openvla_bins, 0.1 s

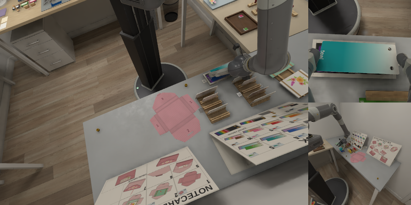R 387 -184 753, -6 -15 99, 92 -38 0, 134, tips 0 -81 176, 30 108 169, 0 76 178, -30 110 169. Base. Camera 1516, -16 -41 -90

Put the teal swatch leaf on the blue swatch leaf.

128 129 129 128 128 128 200 128 128 128 128 128 128 128 128 128 128 128 128 128 128 128
